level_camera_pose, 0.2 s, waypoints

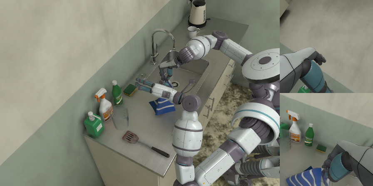R 75 1188 1223, -14 97 -18, -80 0 60, 0, tips 21 44 154, 29 61 154, 6 59 154. L -17 931 946, -47 30 83, 84 43 32, 119, tips 21 13 152, 30 -130 154, 6 -130 154. Camera 1397, -6 73 68, 100 8 0
R519797556486597482420500560000t500500500i500500500m500500500 L496733487453530583584543532119t500500500i500500500m500500500

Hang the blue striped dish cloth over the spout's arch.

R518785563482595475419500559000t505533486i499479490m501491495
